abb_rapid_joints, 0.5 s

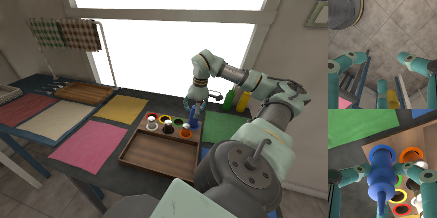R joints 100 107 -87 116 -134 130 83, 237 -563 120, 0 0 -100, 51 86 0, 40, tips 0 -29 146, 24 13 146, -24 14 146. L joints 100 58 -78 114 -127 136 98, 419 300 199, 0 0 -100, 0 100 0, 58, tips 0 37 146, 32 -19 147, -32 -19 147. Torso joints 280. Base. Head -55 38. Camera 73 -72 528, 45 -65 -62, -82 -57 0
T_ROB_R: MoveAbsJ [100.2,106.9,-86.6,115.8,-133.9,129.7,83.1], vmax, fine, tool0;
T_ROB_R: g_MoveTo 40.0;
T_ROB_R: Set_thumb [0.0,-28.7,145.9];
T_ROB_R: Set_index [24.0,13.4,146.3];
T_ROB_R: Set_middle [-24.0,14.0,146.0];
T_ROB_L: MoveAbsJ [100.1,58.0,-77.6,114.0,-127.4,136.0,97.7], vmax, fine, tool0;
T_ROB_L: g_MoveTo 57.8;
T_ROB_L: Set_thumb [0.0,36.8,146.4];
T_ROB_L: Set_index [31.8,-18.7,146.5];
T_ROB_L: Set_middle [-32.0,-18.5,146.7];
Set_torso [280.1];
Set_base [0.0,0.0,0.0];
Set_head [-55.0,37.9];

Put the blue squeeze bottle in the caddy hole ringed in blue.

T_ROB_R: MoveAbsJ [100.8,107.4,-89.4,116.1,-133.0,126.4,84.9], vmax, fine, tool0;
T_ROB_R: g_MoveTo 25.0;
T_ROB_R: Set_thumb [0.0,-18.9,142.9];
T_ROB_R: Set_index [10.4,5.8,140.5];
T_ROB_R: Set_middle [-11.9,6.9,141.0];
T_ROB_L: g_MoveTo 57.5;
T_ROB_L: Set_thumb [0.0,36.5,146.3];
T_ROB_L: Set_index [31.8,-18.8,146.5];
T_ROB_L: Set_middle [-32.0,-18.6,146.7];
Set_base [0.1,-0.1,0.0];
